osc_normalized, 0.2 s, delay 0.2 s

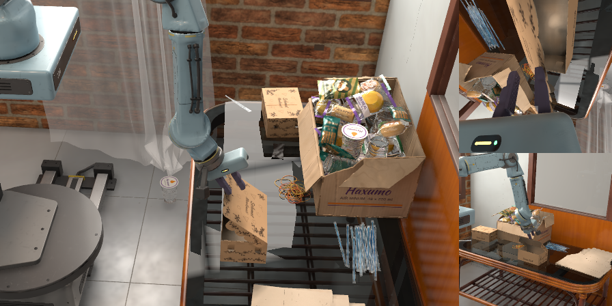R 590 -200 169, 49 -1 -87, -87 3 -49, 25. Camera 574 -1284 1165, 1 77 -63, 100 2 3

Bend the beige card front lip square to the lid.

[-0.009, 0.002, -0.017, 0.000, 0.000, 0.000, 0.32]
